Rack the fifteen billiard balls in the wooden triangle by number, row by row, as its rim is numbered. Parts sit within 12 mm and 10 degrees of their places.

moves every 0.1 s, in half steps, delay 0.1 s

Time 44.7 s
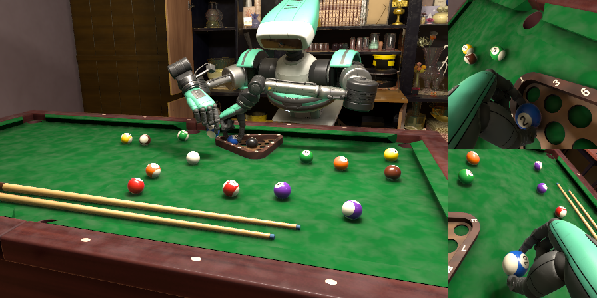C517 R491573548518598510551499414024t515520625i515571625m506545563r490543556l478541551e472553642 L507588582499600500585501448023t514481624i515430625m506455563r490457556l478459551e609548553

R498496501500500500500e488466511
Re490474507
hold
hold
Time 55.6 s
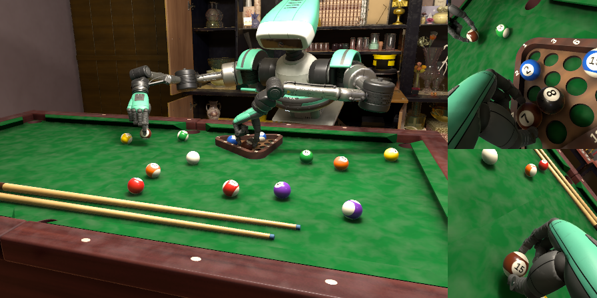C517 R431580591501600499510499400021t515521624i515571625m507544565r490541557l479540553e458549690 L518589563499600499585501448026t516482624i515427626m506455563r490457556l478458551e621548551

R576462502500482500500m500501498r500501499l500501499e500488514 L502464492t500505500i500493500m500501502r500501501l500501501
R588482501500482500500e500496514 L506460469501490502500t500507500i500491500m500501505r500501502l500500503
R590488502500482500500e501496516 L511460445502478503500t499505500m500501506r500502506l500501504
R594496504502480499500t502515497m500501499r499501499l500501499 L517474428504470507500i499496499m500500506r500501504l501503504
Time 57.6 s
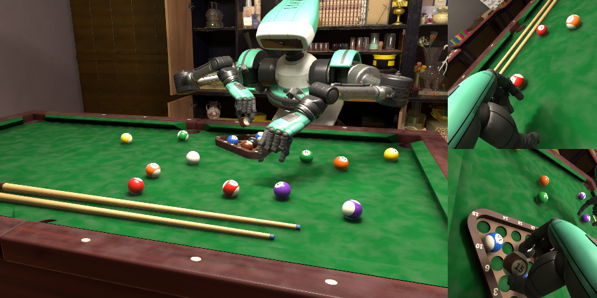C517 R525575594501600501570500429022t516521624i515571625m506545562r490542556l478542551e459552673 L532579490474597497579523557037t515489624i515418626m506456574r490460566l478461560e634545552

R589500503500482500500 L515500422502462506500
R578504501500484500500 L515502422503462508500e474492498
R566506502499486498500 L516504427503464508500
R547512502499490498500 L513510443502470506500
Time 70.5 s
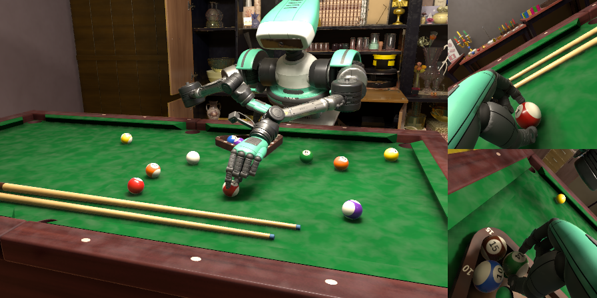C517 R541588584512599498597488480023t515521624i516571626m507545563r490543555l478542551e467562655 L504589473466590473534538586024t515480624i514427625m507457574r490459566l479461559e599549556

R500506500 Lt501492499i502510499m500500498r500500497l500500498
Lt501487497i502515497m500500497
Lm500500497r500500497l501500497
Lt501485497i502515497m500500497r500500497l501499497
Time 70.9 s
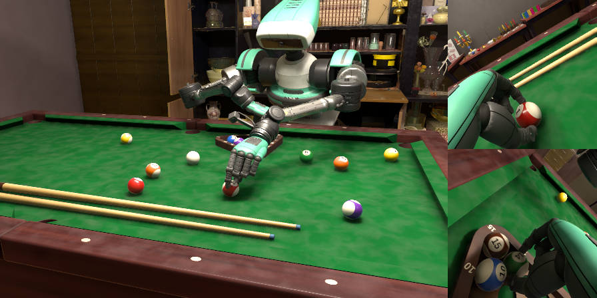C517 R540589584512599498597488480023t515521624i516571626m507545563r490543555l478542551e467562655 L504589473466590473534538586022t515479624i515428625m507457571r490459563l479461557e598549556

Lm500500497r500500497
R501500502t501507499i501492498 Lm500500497r500500497l500500498
Rt499500500i500499500 Li501515497m500500497r500500497l500500498
Rt500499500i500501500
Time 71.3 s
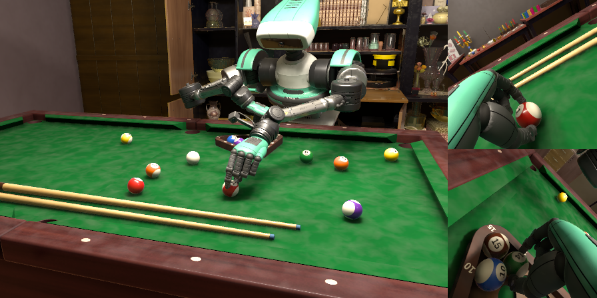C517 R541589584512599498597488480023t515520624i516571625m507545563r490543555l478542551e467562655 L504589473466590473534538586021t515479624i516428625m507457568r490459560l479461555e598549556

R500498500t500499500i500502500 Lm500500497r500499497l500499498
R500488500t500499500i500503500
R497474499t500497500i500503500
R481458493500504500500t500492500i500509500m500499504r500498504l501498503 Lt501486497m500499498r500499498l500499499
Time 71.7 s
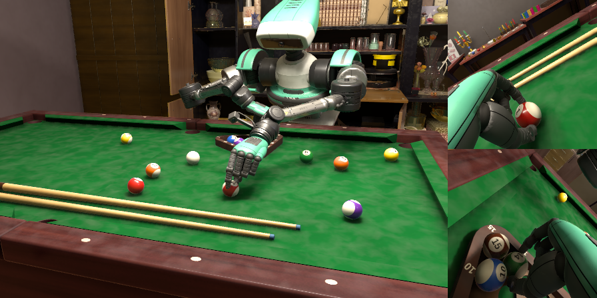C517 R541588584512599498597488480026t515518624i516573626m507545563r490543555l478542551e467561654 L504589473466590473534538586021t515479624i515428625m507457565r490459557l479460552e598549556

R459448482501512502500t500494500m500498507r500499503l500499503
R435448471502520506500m500498507r500498507l501498506 L501490504
R419456462503528508500m500499507r500499504l500499503 L503472512
R412462458503530508500e488464508 L511458534
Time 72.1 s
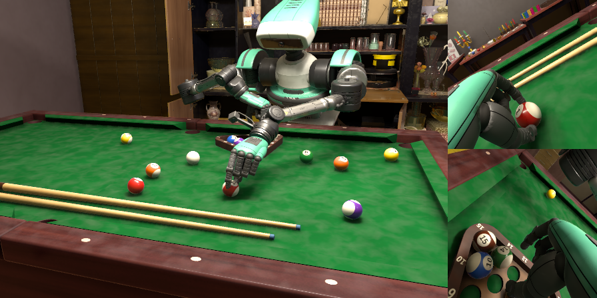C517 R530578579509600498595490470035t515512624i516582626m507543570r490541561l478540555e465556655 L504588473466590473534538586022t515479624i515428625m507456563r490458556l478459551e600548555

R409466457503532508500r500500502l500500502 L520458566500504500500
R413470460503530508500m500501502 L525470591500506500500e584482482
R421476461503528508500r500500502 L528484604500506500500e580488487
R436480469502522506500r500500502l500500502 L529492608502508499500e572494493
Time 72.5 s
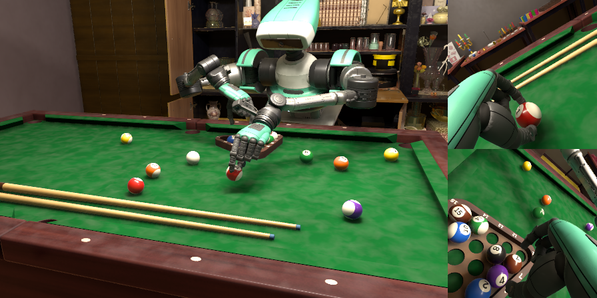C517 R512571570504600499586496450036t515512624i516582626m507544574r490541563l478540558e464550655 L508581488465590473536539585022t515479624i515428625m507456563r490458556l478459551e616545552

R450486476502518506500 L529496608502508499500e563498497
R467488483501512504500r500500502 L529492608502508499500e555498499
R487494494l501499501 L529492608502508499500e549498501
L529494608502508499500e543498503
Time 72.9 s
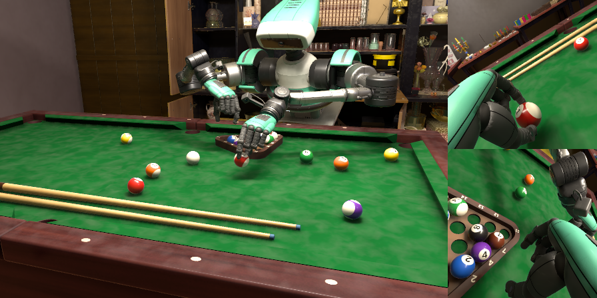C517 R502569566501600500580499440036t515512624i516582626m507544574r490541566l478540559e464548654 L514580510464590475540539583022t515479624i515429625m507456563r490458556l478459551e628545551

L529492608500508500500e537498504
L529492608500508500500e529498504
L529494608502506499500e524498503
R500500500 L527496602502506499500e518498502
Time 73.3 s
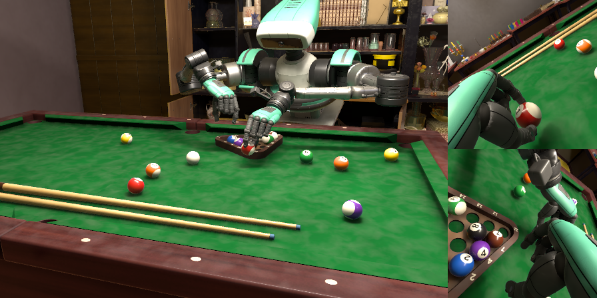C517 R502569566501600500580499440036t515512624i516582626m507544574r491541566l479539560e464547655 L520579532463590477544539581022t515479624i515428625m507456563r490458556l478459551e635545552

L525494594502506499500
L522496577501506497500
L517496561
L511496541500504500500
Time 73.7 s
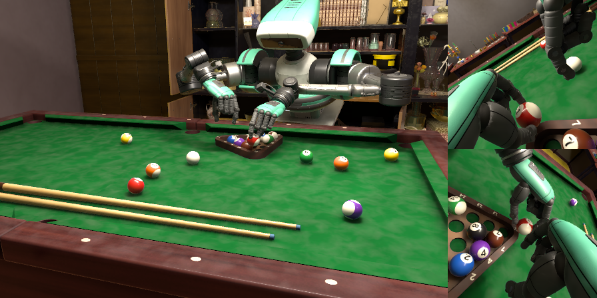C517 R502569566501600500580499440036t515512624i516582626m507544574r491541566l479539560e464547655 L525578551462590478547539579022t515479624i515429625m507456563r490458556l478459551e637545552

hold
hold
hold
hold
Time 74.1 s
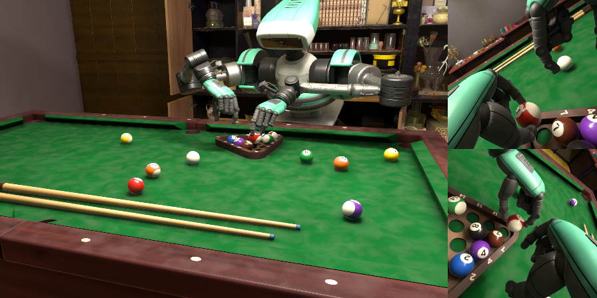C517 R502569566501600500580499440036t515512624i516582626m507544574r491541566l479539560e464547655 L526578554462590479548539579022t515479624i515428625m507456563r490458556l478459551e637545552

L499516503
L499534503502500499500e497510499
L501544502e500512500
L501540502
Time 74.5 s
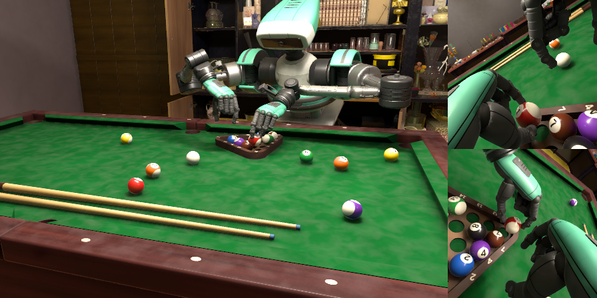C517 R502569566501600500580499440036t515512624i516582626m507544574r491541566l479539560e464548655 L526583554462590479548538579022t515479624i515428625m507456563r490458556l478459551e636547552

L501532502
L501522502
L501510502
hold
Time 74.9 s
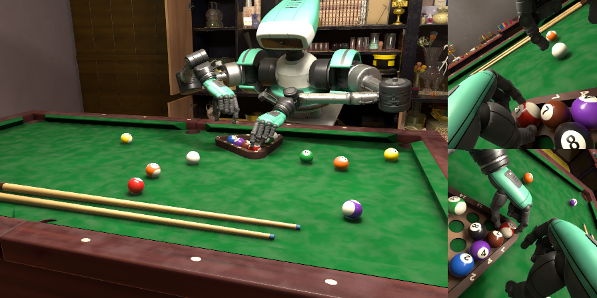C517 R502569566501600500580499440036t515512624i516582626m507544574r491541566l479539560e464547655 L526589554462590480548538579022t515479624i515429625m507456563r490458556l478459551e636550553

hold
L502502499t501493499i501507499
Lt500501500i500501500
Li500499500
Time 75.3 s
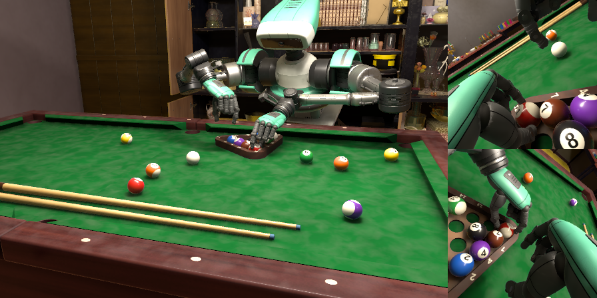C517 R502569566501600500580499440036t515512624i516582626m507544574r491541566l479539560e464548655 L526589554462590479548538579023t516479624i515428626m507456563r490458556l478459551e637550553

L500496500t499502500i500499500
L504482502t500502500i500498500
L509464499t500503500i500498500
L522454471495498496500t500508500i500492500m500501504r500500503l500501502
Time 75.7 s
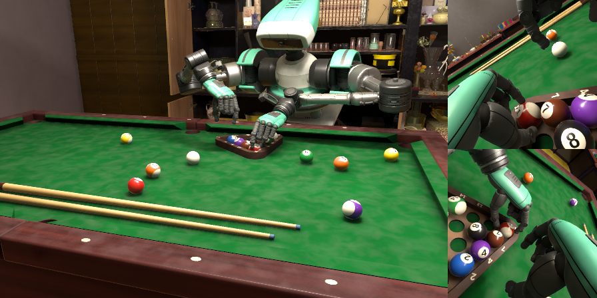C517 R502569566501600500580499440036t515512624i516582626m507544574r491541566l479539560e464548655 L527586554462590480549538579027t515482624i515426626m507456563r490458556l478459551e638548553

L534456439494498492500t499507500i500492500m500501507r500501504l501502505e543466507
L539470411493498490500m500501507r500503505e551470512
L540486398492498488500m499500506r500501506l500501503e548482514
L540496394489498488500m499499505l500500502e541490514
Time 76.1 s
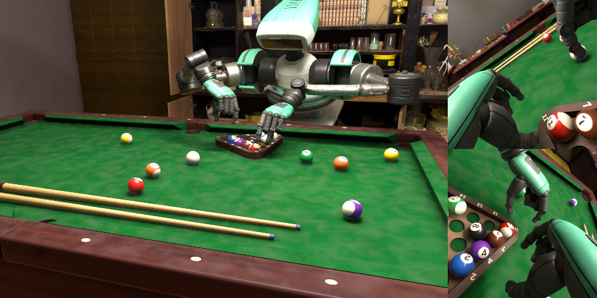C517 R502569566501600500580499440036t515512624i516582626m507544574r491541566l479539560e464548654 L535580537469592474550538578036t515489624i515418626m507457571r490460562l479461556e647543555

L540498394489498488500r500499503l500500502e532490512
L541498393489498488500r500500502
L541500393491498487500l500500502
L539498392489498488500
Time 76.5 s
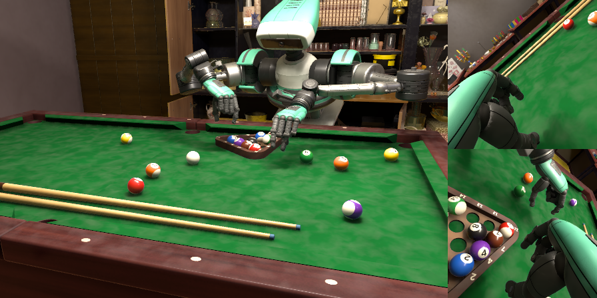C517 R502569566501600500580499440036t515512624i516582626m507544574r491541566l479539560e464548655 L542579517477592468552539576037t515489624i515418626m506456574r490459565l478461558e653542557

L540498394489498488500r500500501
L540500394489498488500e500492500
L540500394489498488500e493490497
L539498392488498486500
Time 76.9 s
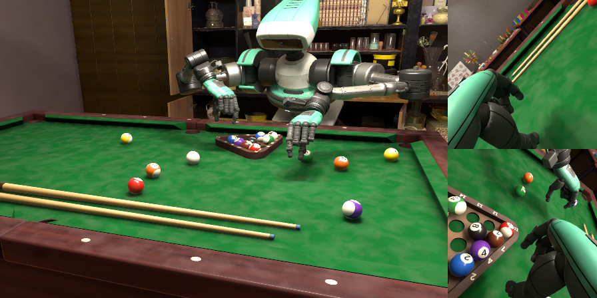C517 R502569566501600500580499440036t515512624i516582626m507544574r491541566l479539560e464548655 L552579492487591461555539573037t515489624i515418626m506456574r490460566l478461559e653540557

L540498394488496486500
L540498394489498488500
L540498394489498488500
L539500392489498488500e463494488
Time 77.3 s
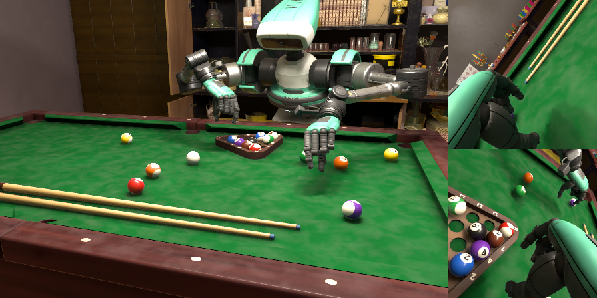C517 R502569566501600500580499440036t515512624i516582626m507544574r491541566l479539560e464548655 L560579472496589455558539572037t515489624i515418626m506456574r490460566l478461559e648540555

L538500395489498488500
L535500402489498488500
L530508415491498489500
L521516438492498491500
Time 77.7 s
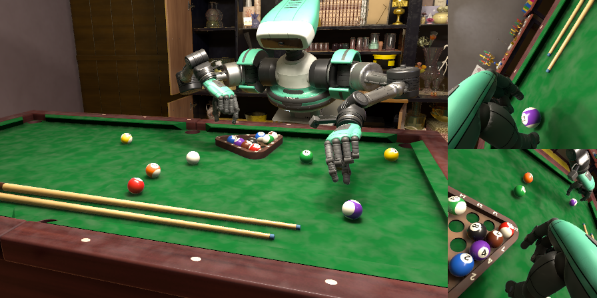C517 R502569566501600500580499440036t515512624i516582626m507544574r491541566l479539560e464548655 L568579450504586450560538570037t514489624i515418626m506456574r490460566l478461559e638540552

L514522459494498494500
L506516479496500498500
hold
hold
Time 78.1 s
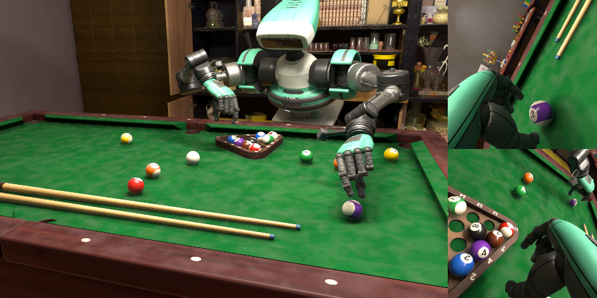C517 R502569566501600500580499440036t515512624i516582626m507544574r491541566l479539560e464548655 L571583442507584447561538569037t514489624i515418626m506456574r490460566l478461559e633542552

hold
L494508499t500495500i500504500
L491518497
L487522494i500505500
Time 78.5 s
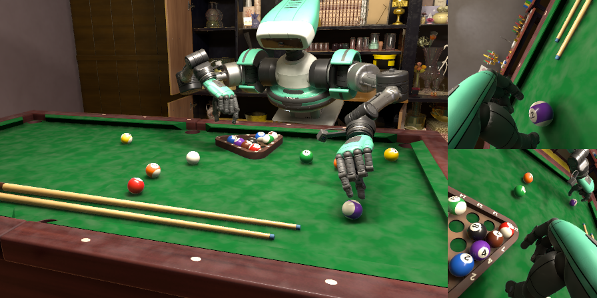C517 R502569566501600500580499440036t515512624i516582626m507544574r491541566l479539560e464548655 L570584442507584447561538569035t515487624i515419626m506456574r490460566l478461559e632543551

L489522495t500496500i500505500
L492518496t500496500i500506500
L495512496i500506500
Lt500496500i500507500
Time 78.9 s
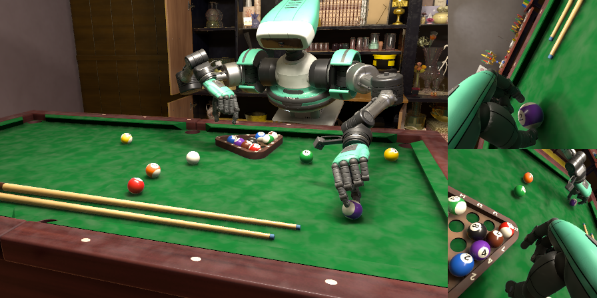C517 R502569566501600500580499440036t515512624i516582626m507544574r491541566l479539560e464548655 L568589441507584447561538569026t515482624i515426626m506456574r490460566l478461559e628545551

Lt500496500i500506500
Lt501500500i500502499
Lt501495499i501507498r500500499
L500500500t501490498i501512497m500500497r500500497l501500498
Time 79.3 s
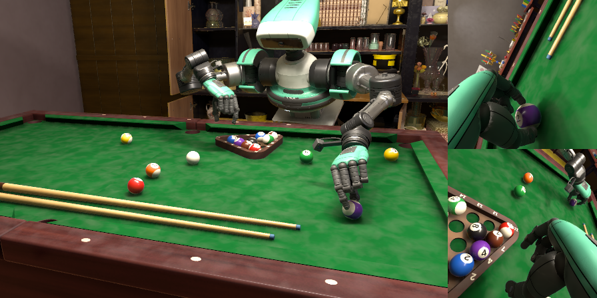C517 R502569566501600500580499440036t515512624i516582626m507544574r491541566l479539560e464548655 L568589441507584447561538569024t515481624i515429625m506456574r490460566l478461559e628545551

Lt501485497i502515497
Lm500500497r500500497l501499497
L501496502t501485497m500500497r500500497
L497480507m500500497l501500498
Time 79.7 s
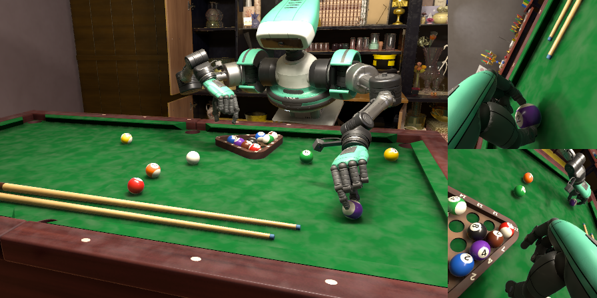C517 R502569566501600500580499440036t515512624i516582626m507544574r491541566l479539560e464548655 L568589441507584447561538569022t515480624i516430625m506456571r491460563l479460557e628545551

L492462517m500500497r499500497l500500498
L481452544498502501500m500500497l500500498e541472504
L467456570m500500497r500500497l500500498e547472505
L458468588500504500500
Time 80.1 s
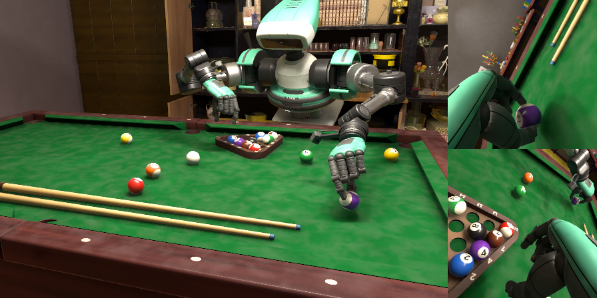C517 R502569566501600500580499440036t515512624i516582626m507544574r491541566l479539560e464547655 L565582447507584446562539568022t515480624i516430625m506456567r490460560l479460554e635540552

L454478596502506499500m501500497r500499498l500499498
L455482598502506499500
L453482599
L453482599500504500500m500499499r500499499l500499499e515490504
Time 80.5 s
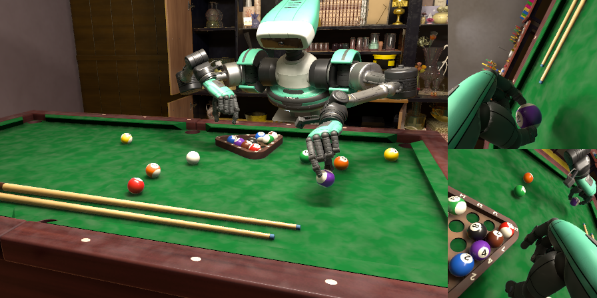C517 R502569566501600500580499440036t515512624i516582626m507544574r491541566l479539560e464547655 L555577469505584446564539566022t515480624i516430625m507456564r490459557l478459552e642539553

L453484599500506500500e506490501
L455484598502506499500e500492500
L453484599503506501500r499499499e494494499
L451482600e486492497
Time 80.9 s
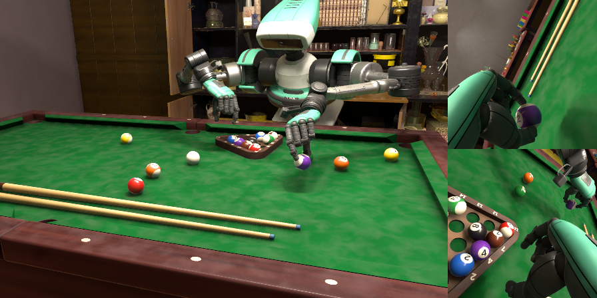C517 R502569566501600500580499440036t515512624i516582626m507544574r491541566l479539560e464547655 L546574486503584446566539564022t515480624i516430625m507455563r490458557l478458551e643538554

L453484599500504500500e479492494
L453484599502506499500e472490495
L454486596502506499500e469492494
L458482588500504500500e465490495
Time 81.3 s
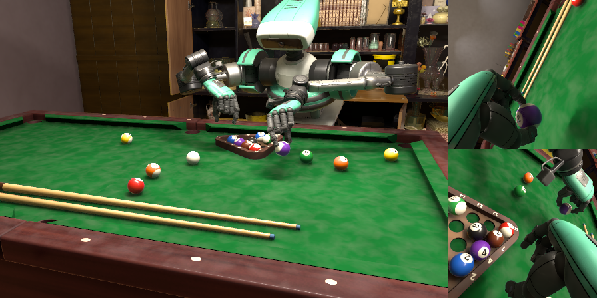C517 R502569566501600500580499440036t515512624i516582626m507544574r491541566l479539560e464547655 L536571507501584446568539562022t515480624i516430625m507455563r489458556l478458551e638536553

L466488578e465492495
L471488561500504500500
L477492544
L488496525
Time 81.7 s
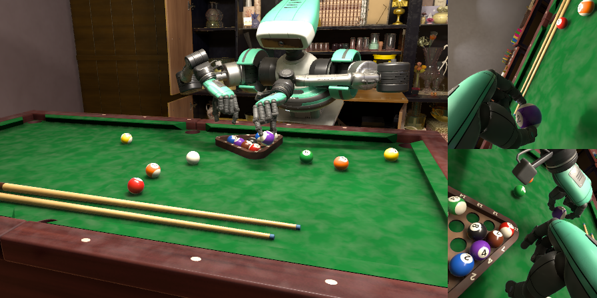C517 R502569566501600500580499440036t515512624i516582626m507544574r491541566l479539560e464547655 L528568523499584446570539560022t515480624i516430625m507455563r489458556l478458551e631535552

hold
hold
hold
B500497503
B500489514
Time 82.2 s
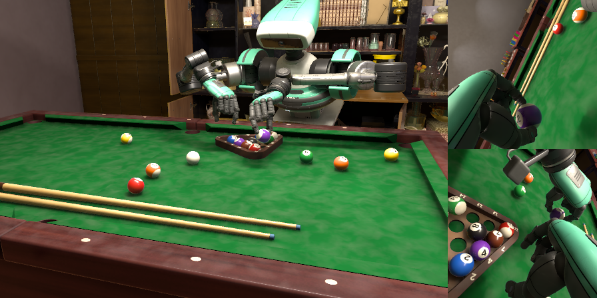C517 R502569566501600500580499440036t515512624i516582626m507544574r491541566l479539560e464547654 L528568524499584446570539560022t515480624i516430625m507455563r489458556l478458551e631535552

B500477529
B501464544
B501453555
B502445565
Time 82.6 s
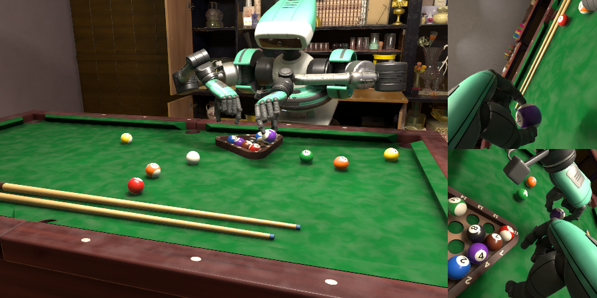C517 R505569563501600500585499448036t515512624i516582626m507544574r491541566l479539560e456547646 L534568524504584446564539566022t515480624i516430625m507455563r489458556l478458551e634535564

B503440572
B504438575
B504439574
B503443570
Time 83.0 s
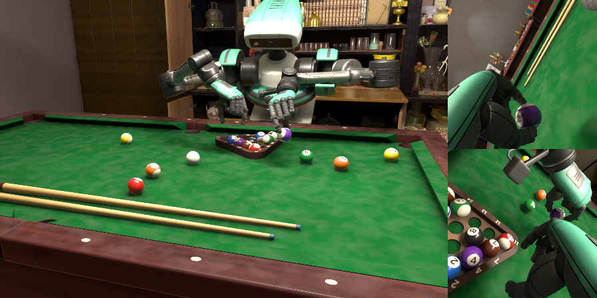C517 R510569558501600500595499469036t515512624i516582626m507544574r491541566l479539560e445547629 L548568526517584449547539579022t515480624i516430625m507455563r489458556l478458551e636535586

B502449563
B501457552
B501467540
B501479525
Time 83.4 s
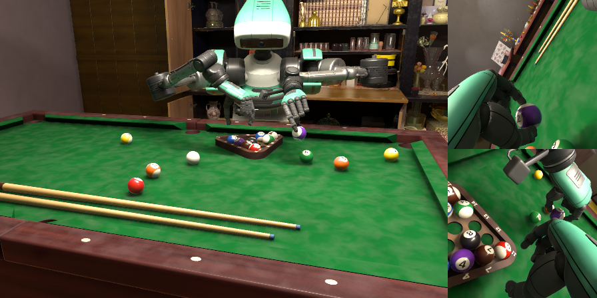C517 R514569555501600500599499484036t515512624i516582626m507544574r491541566l479539560e439547615 L556568529524584452535539585022t515480624i516430625m507455563r489458556l478458551e635535603

hold
hold
hold
hold
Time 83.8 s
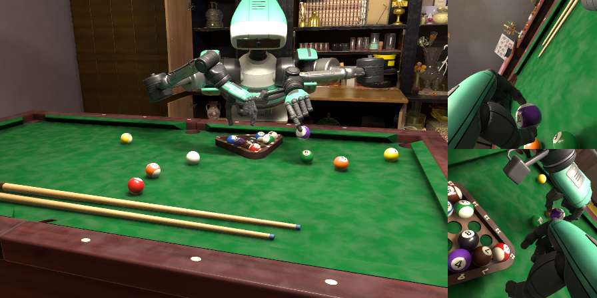C517 R516569554501600500599499487036t515512624i516582626m507544574r491541566l479539560e439547613 L558569530526584452532539586022t515480624i516430625m507455563r489458556l478458551e635535604

hold
hold
hold
R498500498500502500500 L500498502
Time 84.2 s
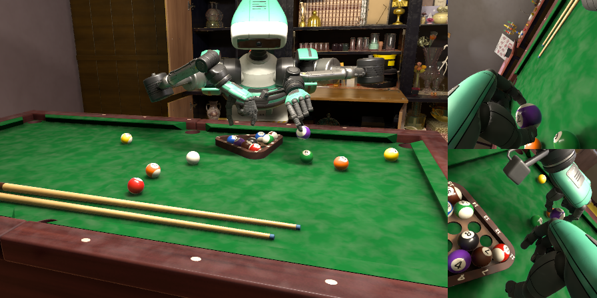C517 R515569554501600500599499487036t515512624i516582626m507544574r491541566l479539560e439547613 L558568530526584452532539586022t515480624i516430625m507455563r489458556l478458551e635535604

R479502486500510500500 L493500511500504500500
R455508472498520498500 L484504521500508500500
R434512459498530496500 L475506532500512500500
R424514454498536496500 L469508541500514500500
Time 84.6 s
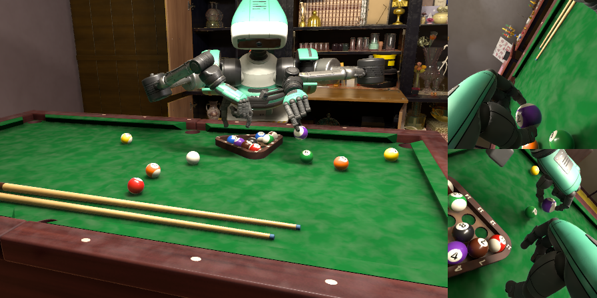C517 R508570549502600499596498474036t515512624i516582626m507544574r491541566l479539560e435548616 L555569534523584451537539585022t515480624i516430625m507455563r489458556l478458551e635535604

R421514448496538496500 L462510549500518500500
R421514448496538496500 L458512554500520500500
R419514449498538498500e480496520 L457512556500520500500e496500498
R419514449498538498500 L455514556500520500500e492498495
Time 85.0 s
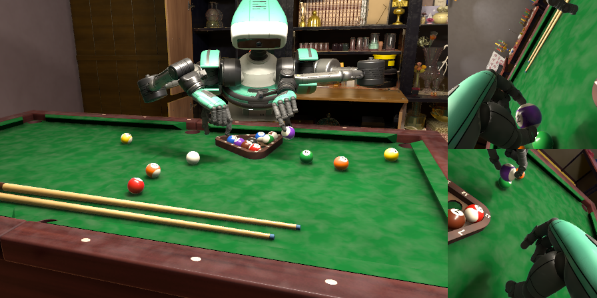C517 R489574536504600496584495446036t515512624i516582626m507544574r491541566l479539560e431549621 L545573546516584448549539578022t515480624i516430625m507455563r489458556l478458551e635536604

R421512448496538498500 L455512558500520500500
R422516450496538496500 L457512558502522500500
R421514448496538496500 L460512554502520500500
R421514448496538498500 L462512547500518500500
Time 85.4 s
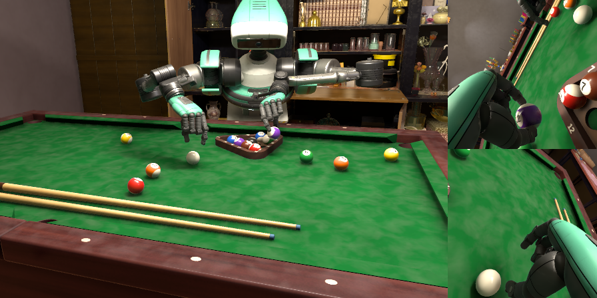C517 R474577526505600493568492427036t515512624i516582626m507544574r491541566l479539560e429549623 L537575556509584447559539571022t515480624i516430625m507455563r489458556l478458551e633537603

R421514448496538498500 L467510541500516500500t502485497
R422514450496538496500 L473508536500514500500e490498495
R426514452496536496500 L478506530500510500500
R432514456496534498500 L482502524500508500500
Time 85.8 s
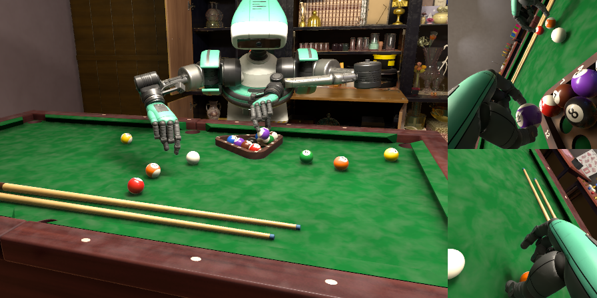C517 R458580515506599490546488412036t515512624i516582626m507544574r491541566l479539560e430550622 L531577563504584446566539565022t516480624i516430625m507455563r489458556l478458551e631538602

R445514465498528500500
R462512473498520500500 L496500504
R481506486498510500500
R494500495498504500500 L500498500
